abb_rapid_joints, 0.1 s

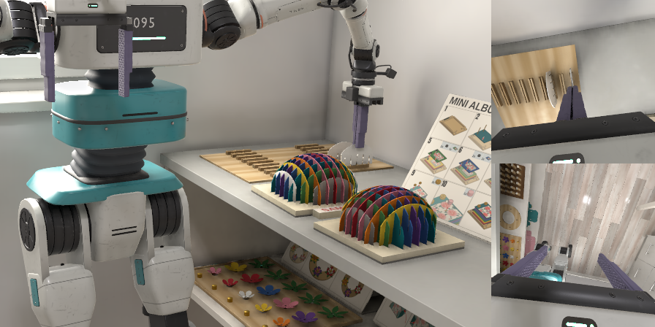R joints 116 52 -83 122 118 -104 74, 329 -200 325, 0 0 -100, 0 -100 0, 128. L joints 138 63 93 75 -129 -54 -39, 9 741 78, 1 0 -100, 100 -9 1, 1. Torso joints 388. Base. Camera 1662 -773 573, -80 55 -25, 56 83 4
T_ROB_R: MoveAbsJ [115.7,52.5,-83.3,122.3,118.4,-103.5,74.3], vmax, fine, tool0;
T_ROB_R: g_MoveTo 128.0;
T_ROB_L: MoveAbsJ [138.5,62.7,93.4,75.4,-128.9,-53.8,-39.4], vmax, fine, tool0;
T_ROB_L: g_MoveTo 1.4;
Set_torso [388.4];
Set_base [0.0,0.0,0.0];

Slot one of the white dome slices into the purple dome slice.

T_ROB_L: MoveAbsJ [140.7,58.4,87.7,76.8,-128.9,-58.7,-39.7], vmax, fine, tool0;
T_ROB_L: g_MoveTo 0.0;
